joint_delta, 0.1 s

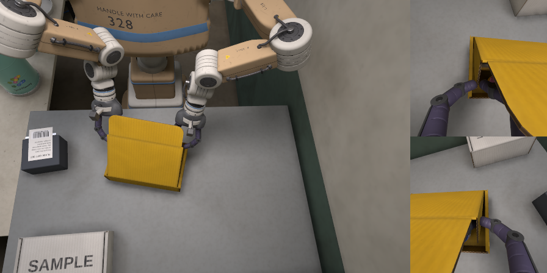R joints 115 -7 -124 127 -73 -29 -29, 395 -122 156, 62 -3 -79, -24 -96 -15, 0, tips 0 -7 143, 0 7 143. L joints 106 20 -114 119 -56 -25 -93, 420 106 147, 44 -22 -87, -18 -97 15, 3, tips 0 9 143, 0 -10 144. Torso joints 507. Base. Camera 690 76 960, -34 12 -93, 8 99 10

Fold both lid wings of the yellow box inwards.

R499501499498502498498500t500513494i500478488 L507497513481475616506497t500500500i500504498 B500500500
